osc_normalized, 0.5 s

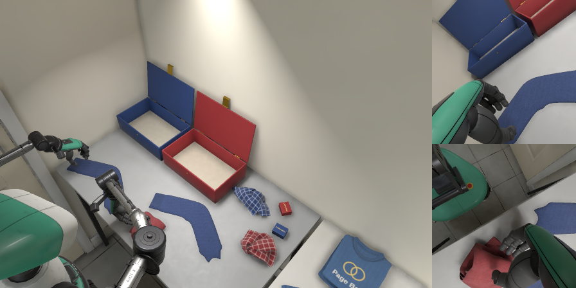R 394 144 59, 27 -67 -69, -26 64 -72, 37, tips 15 21 124, 21 72 126, 4 72 125, -12 73 121, -27 75 109. L 410 516 115, 0 0 -100, -100 -6 0, 36, tips 15 -22 125, 21 -72 125, 4 -73 125, -12 -73 122, -28 -75 109. Base. Camera 116 -561 1205, 50 47 -73, 67 -74 -1

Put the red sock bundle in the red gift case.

[-0.036, 0.081, 0.135, 0.048, 0.022, 0.000, -0.26, 0.001, -0.067, 0.001, 0.000, 0.073, 0.000, 0.000, 0.072, 0.000, 0.000, 0.066, 0.000, -0.001, 0.066, 0.000, 0.000, 0.000, 0.000, 0.000, 0.000, 0.000, 0.25, 0.000, 0.000, 0.000, 0.000, 0.000, 0.000, 0.000, 0.000, 0.000, 0.000, 0.000, 0.000, 0.000, 0.000, 0.000, 0.000, 0.000, 0.000]
